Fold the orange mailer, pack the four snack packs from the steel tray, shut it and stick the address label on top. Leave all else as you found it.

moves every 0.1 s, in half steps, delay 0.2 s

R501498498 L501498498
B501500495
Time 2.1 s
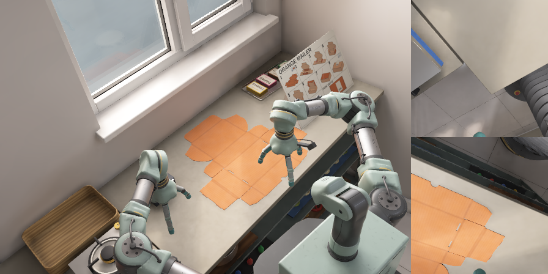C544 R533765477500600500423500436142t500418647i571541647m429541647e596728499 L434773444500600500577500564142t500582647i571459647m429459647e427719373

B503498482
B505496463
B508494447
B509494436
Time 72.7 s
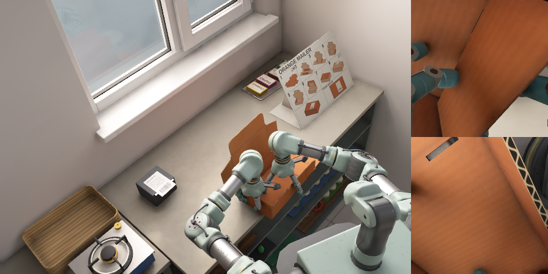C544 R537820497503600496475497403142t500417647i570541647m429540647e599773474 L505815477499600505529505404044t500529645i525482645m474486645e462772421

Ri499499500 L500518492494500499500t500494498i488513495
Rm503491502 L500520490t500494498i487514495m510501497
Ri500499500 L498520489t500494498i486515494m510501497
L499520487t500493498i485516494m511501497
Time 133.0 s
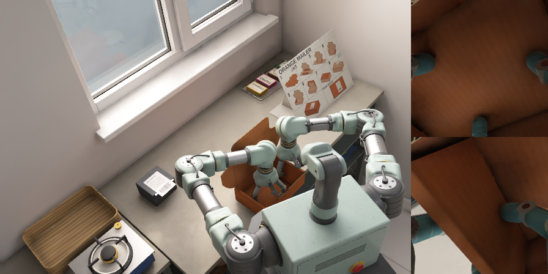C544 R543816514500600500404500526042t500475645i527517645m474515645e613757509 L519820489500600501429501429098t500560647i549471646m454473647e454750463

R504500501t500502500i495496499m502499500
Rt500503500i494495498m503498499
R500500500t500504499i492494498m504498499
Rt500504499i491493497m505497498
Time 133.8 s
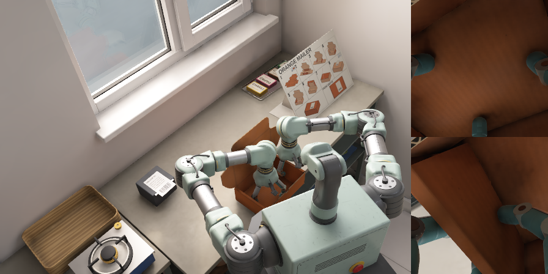C544 R544816514500600500404500526028t500482644i524515645m482510643e613757509 L519820489500600501429501429098t500560647i549471646m454473647e454750463

Rt500508497i485489494m506497498
R500500502t500509496i484489493m506498498
Rt500507497i488491495m504499498
R498500500498500502500t500502499i496497499m501500500
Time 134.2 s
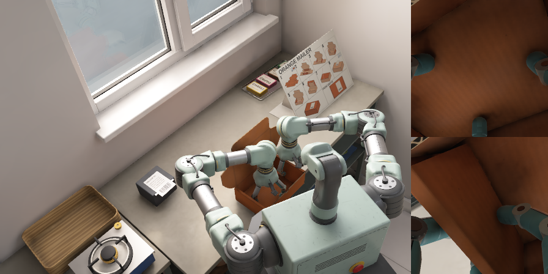C544 R544816514500600500404500526024t500483644i523515646m485507642e613757509 L519820489500600501429501429098t500560647i549471646m454473647e454750463

R494500499t500499500i501500500m498501500e500512498
R495504497497500504500t500497500i502501500m497502500
R495510497497500504500t500496500i502502500m496503501
R496516497495500503500t500496500i503502500m496503501
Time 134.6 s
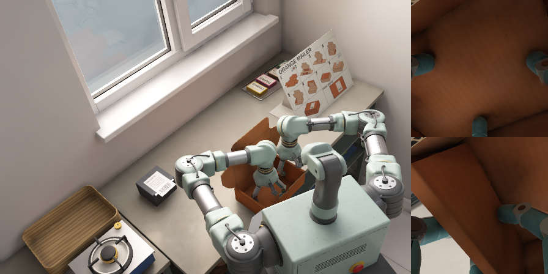C544 R544816515499600499404499526026t500482645i525515646m485507642e614758508 L519820489500600501429501429098t500560647i549471646m454473647e454750463

R496520497495500503500t500495502i502500500m497504504
R500516500t500496502
Ri501499501
Rm503500501
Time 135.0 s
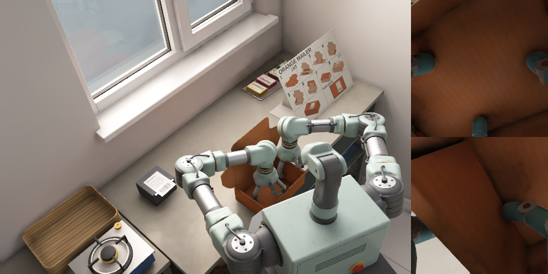C544 R543819514497600496404498526039t500476646i529518646m479511645e614761508 L519820489500600501429501429098t500560647i549471646m454473647e454750463

R500498500500500500500t500499500
R500498500m504498500
Rm504498500
Ri499499499m505498500
Rm505498500
Rm506497499
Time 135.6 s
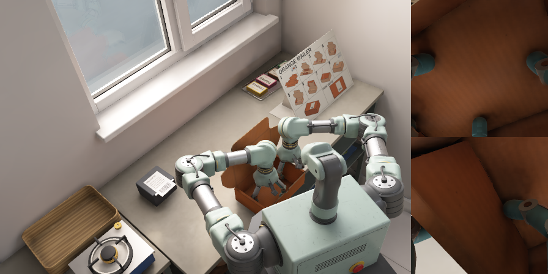C544 R543819514496600496404497526039t500474646i531518647m482510647e615761507 L519820489500600501429501429098t500560647i549471646m454473647e454750463

Ri499500500m507497499
Ri499500500m507497499
Rm507497499
Rm508497499
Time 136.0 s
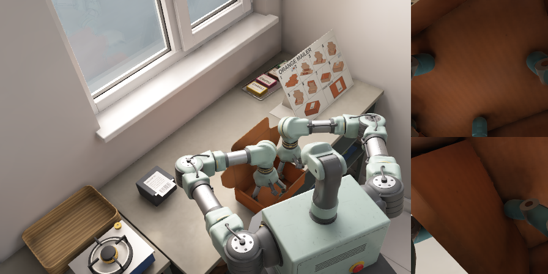C544 R543819515496600496404497526037t500474646i532518647m485507648e615761507 L519820489500600501429501429098t500560647i549471646m454473647e454750463

Rm509497498
Ri499499500m509497498
Rm510497498
Rt500507498i489494497m515495492
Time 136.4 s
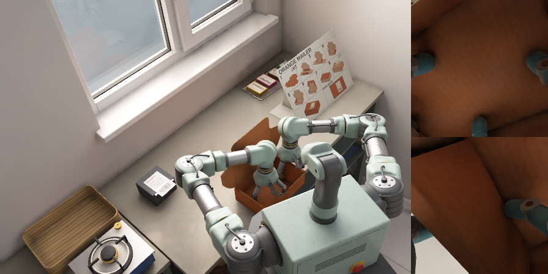C544 R543819515496600496404497526036t500474646i532519647m487505649e615761507 L519820489500600501429501429098t500560647i549471646m454473647e454750463

R498500498t500520491i472484488m529487478
Rt500530483i460477476m539481462
Rt500525484i461478473m538485462
Rt500523486i462478473m536488467
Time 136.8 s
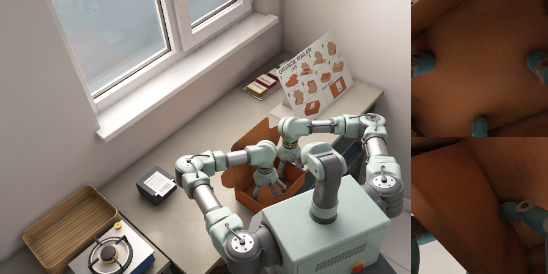C544 R543819515496600496404498526020t500485643i527515646m494496644e615762507 L519820489500600501429501429098t500560647i549471646m454473647e454750463

Ri471483479m536486466
Rt500521487i478487485
Rt500520489i480488487m534486469
R495496495500500500500t500517491i484490490m531488474
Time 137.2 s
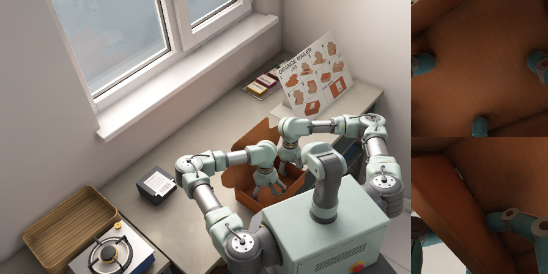C544 R544820515497600497403498526005t500488641i512507640m496496643e615762507 L519820489500600501429501429098t500561647i550471646m454474647e454750463

R493498494502500498500t500514493i486492492m529489478
R493502492505500497500t500513493i488493493m528490480
R493508492506500493500t500513494i489494494m526491482
R493514492506500493500t500512495i490494495m525491483
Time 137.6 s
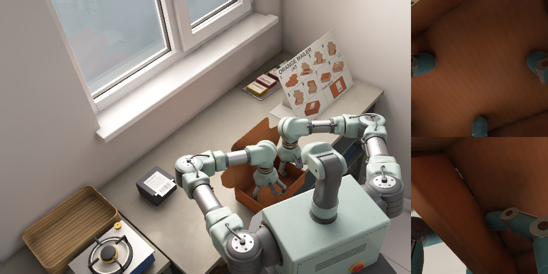C544 R544819515498600498403498526006t500488643i513507641m496497644e615761508 L519820489500600501429501429098t500561647i549471646m454474647e454750463

R493518492506500491500i491495495
R494522491508500491500i491495496m525492484
R493522492506500493500i492496497
R495518493503500495500
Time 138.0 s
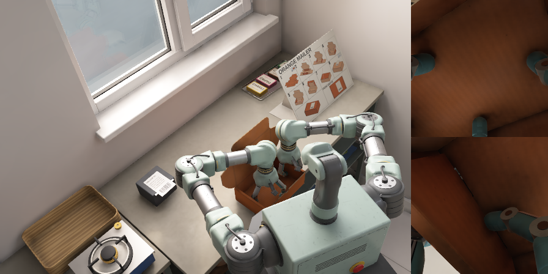C544 R543820515503600503404502526006t500487644i512507641m496496645e611760508 L519820489500600501429501429098t500561647i549471646m454474647e454750463

Ri491496496m524493484
Rm524493485
hold
Rt500513494i492496496
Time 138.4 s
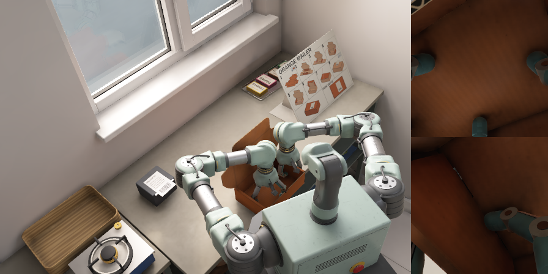C544 R543821515505600506404503526007t500486645i512506641m496495645e610760509 L519820489500600501429501429098t500560647i549471646m454473647e454750463

Rt500509496i494497498m517494490
R497510493498500502500t500503499i498499500m505499498
R499502494495500503500t500500499i500501500m500501500
R501494494493500505500t500499499i502501500m499502500
R500484498492500507500t500498499i503502500m498502500
R500472500492500507500t500497499i504502500m498503499
R500468500495500505500t500491501i510506503m487512500
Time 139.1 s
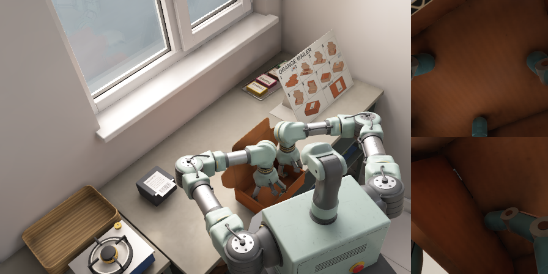C544 R543820515503600504403502526010t500484645i513507642m494495646e611760508 L519820489500600501429501429098t500561647i549471646m454473647e454750463

R500474500t500489502i509506504m481516499
Rt500494502i506504504m484516500
Rt500500501i501501502m494508501
Ri498499501m500502501
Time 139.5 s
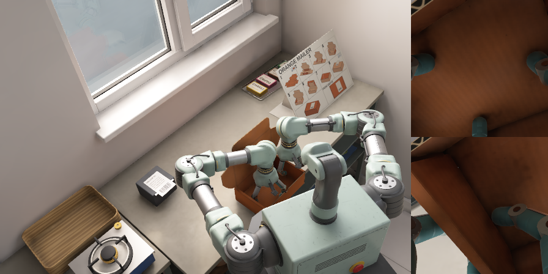C544 R544816515500600500403500526029t500475646i522512644m483505646e613758509 L519820489500600501429501429098t500560647i549471646m454473647e454750463

hold
hold
Rm501500500
R498500502
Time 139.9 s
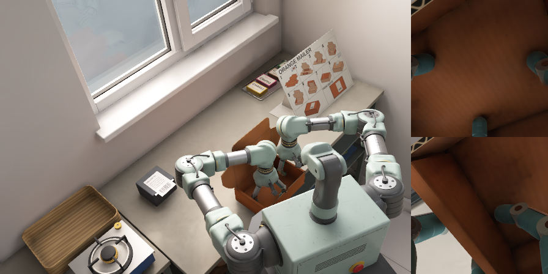C544 R544816515500600500403500526035t500475647i522513646m477513646e613757509 L519820489500600501429501429098t500560647i549471646m454473647e454750463

R498502502
hold
hold
hold
R504456501t500497500i502501500m498501500
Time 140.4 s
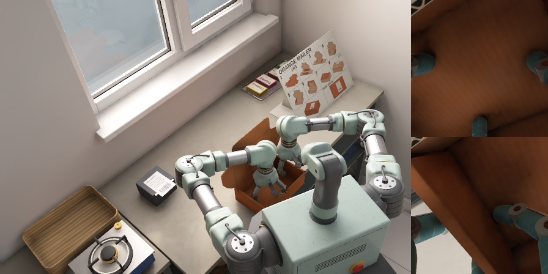C544 R544816515500600500403500526035t500475647i522513646m478513646e613757509 L519820489500600501429501429098t500560647i549471646m454473647e454750463

R509416504t500495500i504502500m497502500
R513394505500496500500i504503500m496502500e515434505
R516410501500488500500t500497500i504502500m497502500e516446501
R512444501500476500500t500497500i503502500m497502500
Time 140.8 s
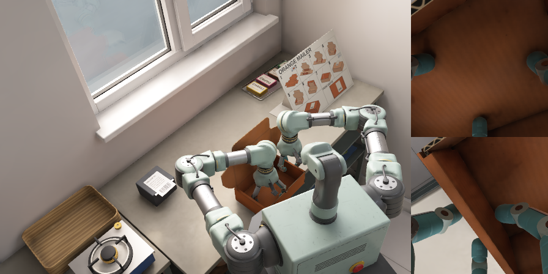C544 R545808516500600500403500526040t500471647i524514646m476514646e614753509 L519820489500600501429501429098t500560647i549471646m454473647e454750463

R506472501500464500500t500496500i504502500m496502500
R502494500498456500500
R500498502498454500500t500497500i503502500m497502500
R500498502500452500500t500497500i503502500m497502500
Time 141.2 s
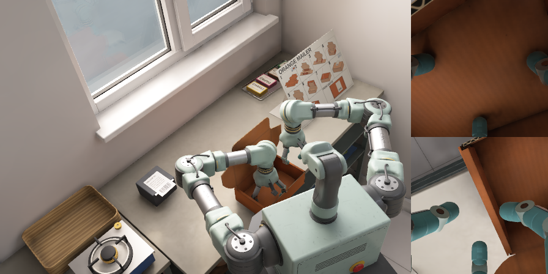C544 R547798516500600500401500511050t500467647i528516646m472516646e616746509 L519820489500600501429501429098t500561647i549471646m454473647e454749463

R500498502500452500500t500496500i503502500m497502500
R502498500500452500500i503501500m497502500
R502498500500454500500t500496500i503502500m497502500e496520499
R502498500500454500500
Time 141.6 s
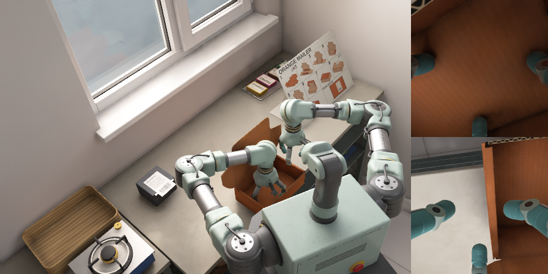C544 R547798516500600499402500478059t500462647i532519646m468519646e616749509 L519820489500600501429501429098t500561647i549471646m454473647e454749463

R500498500500454500500t500497500i503502500m497502500
R500496502502454498500t500497500i503502500
R500498502502454498500t500497500i504502500m496502500
R502498500500452500500t500497500
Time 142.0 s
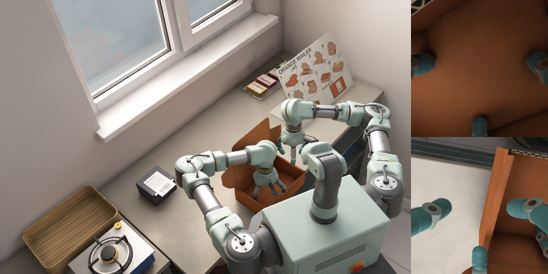C544 R547798517500600500412500452066t500459647i535521646m465521646e616751509 L519820489500600501429501429098t500561647i549471646m454473647e454750463

R502500500500456500500
R502508500500470500500
R498518500
R498526500500496500500e493532496
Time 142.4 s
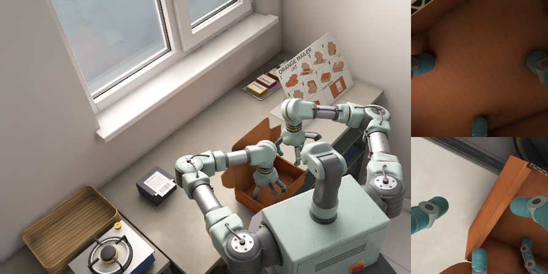C544 R548798517500600500426500432071t500456647i538522646m462522646e616753509 L519820489500600501429501429098t500561647i549471646m454473647e454750463

R498526500
R500526500
R500528500
R500534500
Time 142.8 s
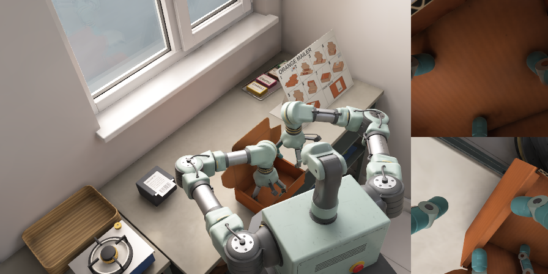C544 R548801517499600500429500429072t500456647i538522646m462522646e615757508 L519820489500600501429501429098t500560647i549471646m454473647e454750463

R500538500i500501502m499501501
R502538500501500496500
Ri499502503m498502502
Ri499503504m498503503
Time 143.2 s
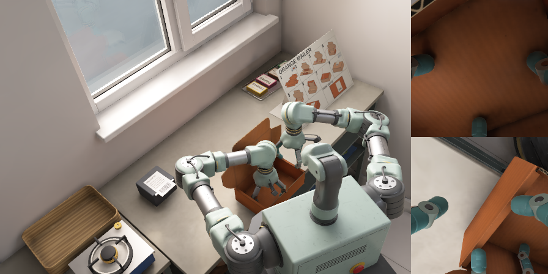C544 R547802517498600499429498429071t500456647i540521644m463520645e615759508 L519820489500600501429501430099t500560647i549470646m453473647e454750463

Ri498503504
Rm497504503
Ri498503504m497504503
Ri498503504m496504503
R504536499i497504504 L495524497
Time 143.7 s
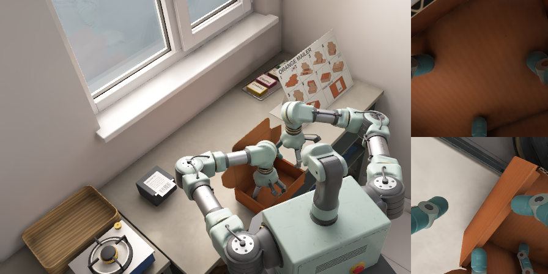C544 R547802517498600499429498429072t500456647i540521645m463521645e615759508 L519820489500600501429501430099t500560647i549470646m453473647e454750463

R500518500m496504503 L496516497
R498496500i497504504m495505503 L498510498
R496474499 L498508498
R498452498 L496508499
R515440499i499500499m499500500 L483508511
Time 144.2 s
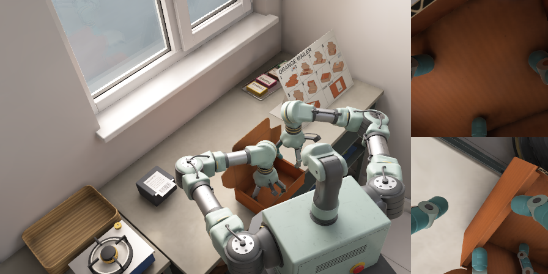C544 R547801517499600498429498429072t500456647i539522648m463522647e615757508 L519820489500600501429501429101t500563647i549470646m453473647e454750463

R534442503i501497497m502497498 L468508524
R548450506m503497498 L450508543
R547456508e539476492 L440508553
R531470507 L432508563
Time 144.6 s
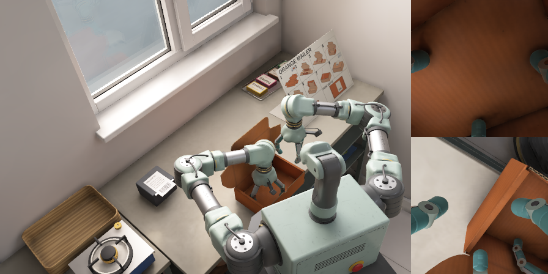C544 R549793517500600500429500429074t500456647i537524648m460524648e617749509 L517820491500600501429501430108t500564647i555468646m450470647e453749463

L427508564
L427508564
L428508561
L438508554
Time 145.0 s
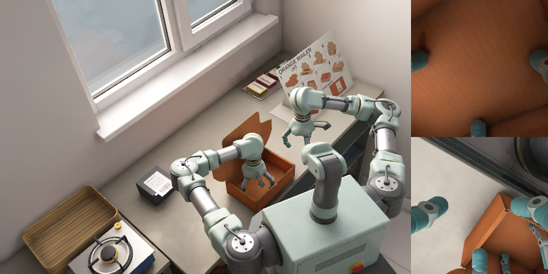C544 R556788519500600500429500429072t500456647i538522647m462522647e622746508 L507820501500600501429501430109t500564647i556468646m449469647e449750461

L448506544
L468496524
L487484505
L499472496
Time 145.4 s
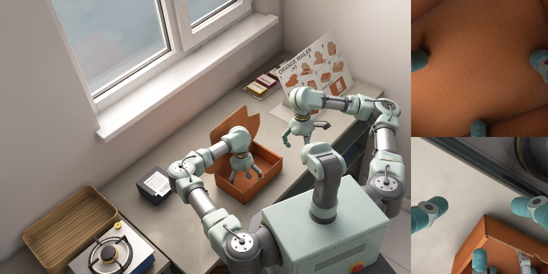C544 R556788519500600500429500430072t500456647i538522647m462522647e622746508 L497820511500600501429501430109t500564647i556468646m449469647e448751460

L501464494t500501500i501500500m498499499
L501472496
hold
hold
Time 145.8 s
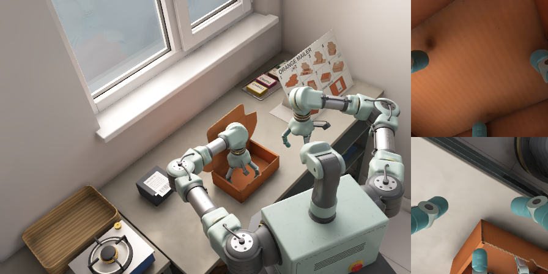C544 R555788519500600500429500430072t500456647i538522647m462522647e622746508 L495817512500600500429500430111t500564647i555468646m445468647e448749460

hold
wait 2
R501496496
R501496494
hold
